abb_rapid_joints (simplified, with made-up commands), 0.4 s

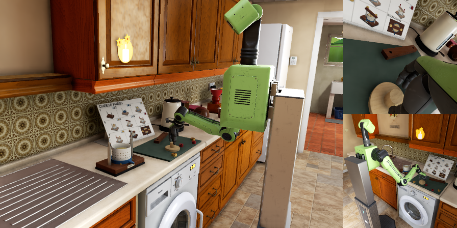R joints 12 29 95 -84 51, 517 -410 65, 0 0 -100, 62 -79 0, 46, tips 15 16 124, 24 77 125, 6 77 125, -10 40 66. Torso joints 922. Base. Camera -117 1096 605, 39 -90 -22, -91 -40 4
MoveAbsJ [12.4,29.0,95.0,-84.3,51.4], v10, fine, tool0;
g_MoveTo 46.2;
Set_thumb [15.2,16.2,124.3];
Set_index [23.5,77.5,125.2];
Set_middle [5.8,77.4,124.9];
Set_ring [-9.9,40.3,66.5];
Set_torso [921.9];
Set_base [0.0,0.0,0.0];

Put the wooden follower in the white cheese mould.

MoveAbsJ [11.5,28.4,92.9,-80.6,50.5], v50, fine, tool0;
g_MoveTo 46.5;
Set_thumb [15.3,15.9,124.3];
Set_index [23.6,77.5,124.9];
Set_middle [5.8,77.6,125.0];
Set_ring [-9.9,39.8,66.3];
